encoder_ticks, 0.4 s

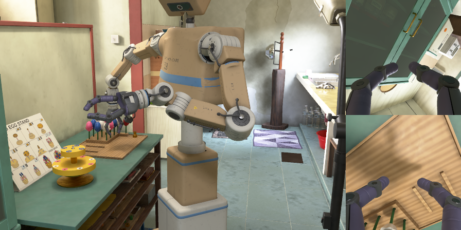R joints 44 79 -96 72 -38 6 71, 196 -620 117, 0 0 -100, 97 26 0, 43, tips 0 -30 146, 0 30 146. L joints 7 40 -24 128 25 -48 -33, 519 331 465, 99 4 -14, -10 85 -52, 16, tips 0 16 146, 0 -16 147. Torso joints 692. Base. Camera 724 1361 691, -41 -88 -23, -91 42 -1
2546,2951,953,2871,1618,2119,2861,43,0,-30,146,0,30,146,2126,2503,1773,3503,2327,1500,1678,16,0,16,146,0,-16,147,692,0,0,2048

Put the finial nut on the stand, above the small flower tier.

2546,2951,953,2869,1618,2121,2860,43,0,-30,146,0,30,146,2127,2501,1773,3502,2327,1500,1676,16,0,17,146,0,-16,147,692,-39,-64,2014
